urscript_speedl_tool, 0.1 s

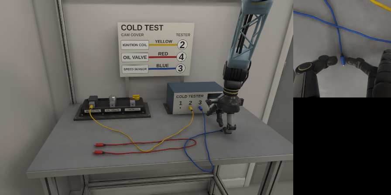R 362 479 772, -1 100 2, -4 -2 100, 24, tips 0 -25 158, 30 122 159, 0 22 160, -30 125 157. Camera 498, 0 39 92, 100 -1 0

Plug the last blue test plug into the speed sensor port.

speedl(in_tool([0.000, 0.002, 0.037, 0.00, 0.00, 0.00]), a=5)
rq_move(215)
set_thumb([0.000, 0.000, 0.000])
set_index([0.000, 0.000, 0.000])
set_middle([0.000, 0.000, 0.000])
set_ring([0.000, 0.000, 0.000])
